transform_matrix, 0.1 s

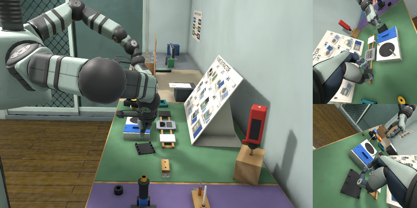R 390 -236 48, -3 5 -100, 51 86 2, 0, tips 15 29 91, 16 45 92, 5 37 53, -8 35 48. L 527 11 126, 0 0 -100, -20 98 0, 20, tips 12 -23 105, 20 -55 106, 5 -56 105, -9 -34 56. Base. Camera -9 -966 495, 49 79 -36, 85 -52 3
right matrix: -0.859 0.511 -0.035 0.390 0.509 0.859 0.049 -0.236 0.055 0.024 -0.998 0.048; gripper: 0.000; thumb: 0.015 0.029 0.091; index: 0.016 0.045 0.092; middle: 0.005 0.037 0.053; ring: -0.008 0.035 0.048
left matrix: -0.980 -0.197 0.003 0.527 -0.197 0.980 0.002 0.011 -0.003 0.002 -1.000 0.126; gripper: 0.020; thumb: 0.012 -0.023 0.105; index: 0.020 -0.055 0.106; middle: 0.005 -0.056 0.105; ring: -0.009 -0.034 0.056
base: 0.000 0.000 0.000

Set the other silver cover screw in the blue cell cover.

right matrix: -0.853 0.520 -0.039 0.388 0.517 0.853 0.070 -0.180 0.069 0.040 -0.997 0.048; thumb: 0.015 0.034 0.088; index: 0.017 0.041 0.089; middle: 0.005 0.038 0.053; ring: -0.008 0.036 0.047
left matrix: -0.980 -0.197 0.002 0.528 -0.197 0.980 0.002 0.011 -0.003 0.001 -1.000 0.126; thumb: 0.012 -0.023 0.104; index: 0.020 -0.056 0.105
